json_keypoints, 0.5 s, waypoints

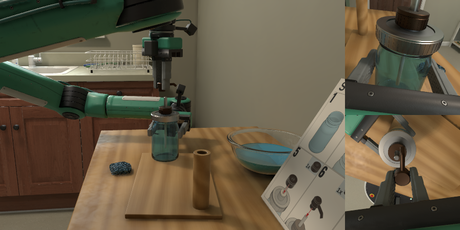R 611 -32 224, 0 0 -100, 30 -96 0, 23. L 626 -19 86, -61 -79 -11, -79 61 0, 76. Base. Camera 295 -799 343, 40 89 -24, 91 -41 1
{"right": {"points": [610.6, -31.7, 343.7, 604.3, -11.1, 223.6, 617.1, -52.5, 223.7]}, "left": {"points": [699.0, 75.4, 98.4, 588.3, 10.1, 85.5, 664.1, -48.4, 85.9]}, "base": [0.0, 0.0, 0.000]}

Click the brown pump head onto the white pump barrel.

{"right": {"points": [623.7, -20.2, 327.5, 620.9, -10.8, 207.5, 626.7, -29.9, 207.5]}, "left": {"points": [699.1, 75.5, 98.1, 592.4, 7.2, 84.7, 660.2, -45.1, 85.2]}, "base": [0.0, 0.3, 0.000]}
